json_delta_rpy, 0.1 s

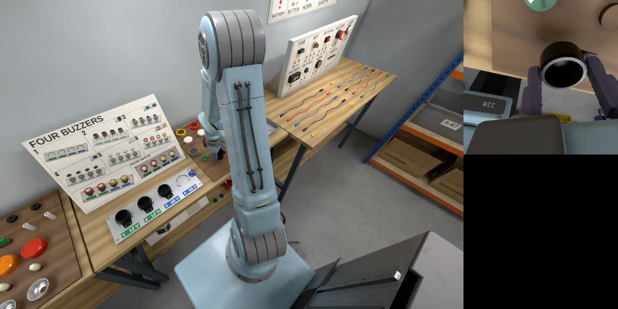R 414 -129 865, 0 1 -100, 50 -86 -1, 45. Base. Camera -1 135 1466, 49 -41 -77, -65 -76 0

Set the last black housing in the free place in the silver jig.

{"arm": {"position": {"x": 3.2, "y": 12.9, "z": 1.0}, "rotation": {"roll": 0.0, "pitch": 0.0, "yaw": -7.7}, "grip": 0.55}}
